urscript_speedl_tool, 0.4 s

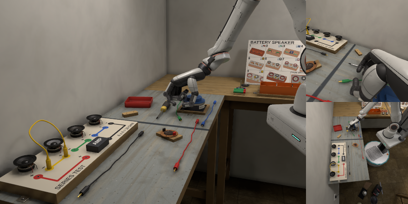R 105 388 1181, -19 91 -37, -94 -7 33, 11, tips 25 44 155, 25 89 156, 9 62 106, -14 57 93, -31 56 84. Base. Camera 1232, -1 29 96, 100 2 0

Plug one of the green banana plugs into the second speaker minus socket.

speedl(in_tool([0.021, -0.010, 0.045, 0.07, 0.00, -0.14]), a=5)
rq_move(235)
set_thumb([0.000, 0.000, 0.000])
set_index([0.000, 0.000, 0.000])
set_middle([0.000, 0.000, 0.000])
set_ring([0.000, 0.000, 0.000])
set_little([0.000, 0.000, 0.000])
set_base([0.000, 0.000, 0.000])
